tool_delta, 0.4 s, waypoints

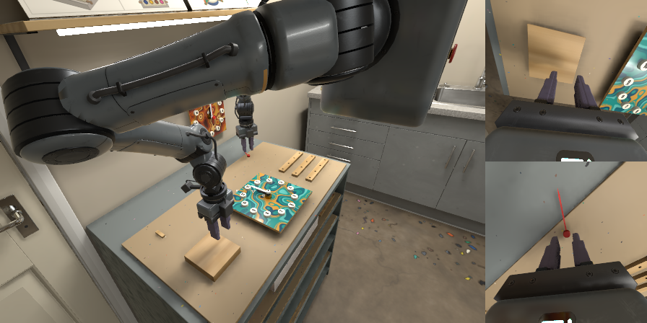R -13 572 1062, 0 100 0, 93 0 36, 27. L -100 524 491, 0 100 0, 59 0 81, 36. Base. Camera 633, -4 52 85, 100 7 0

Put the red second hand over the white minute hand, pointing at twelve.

R500500500500500500500 L501420505500500500500 B500500500
